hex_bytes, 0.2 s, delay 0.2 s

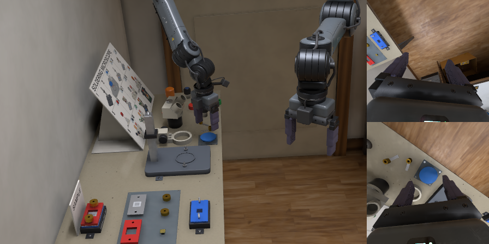R -9 954 1653, 0 100 0, 65 0 -76, 72. L 241 714 1094, 0 100 0, 80 0 -60, 94. Base. Camera 1027, -5 49 87, 100 10 0

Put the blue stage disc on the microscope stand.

7FD8008258058017F43BE800800800800800800000800800800
